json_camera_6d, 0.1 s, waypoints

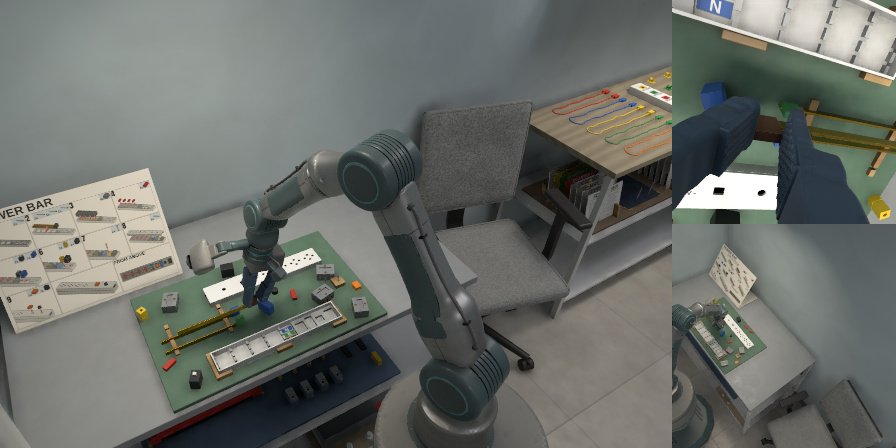R -207 181 1285, -22 82 53, -83 13 -54, 19. Base. Camera 1862, 1 -77 -64
{"arm": {"position": [-0.207, 0.181, 1.285], "rotation": [0.509, 0.562, -0.652, -0.832, 0.125, -0.541], "gripper": 0.019}, "base": [0.000, 0.000, 0.000]}

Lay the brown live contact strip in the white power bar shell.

{"arm": {"position": [-0.155, 0.203, 1.262], "rotation": [0.504, 0.561, -0.657, -0.839, 0.136, -0.527], "gripper": 0.010}, "base": [0.001, -0.001, 0.000]}
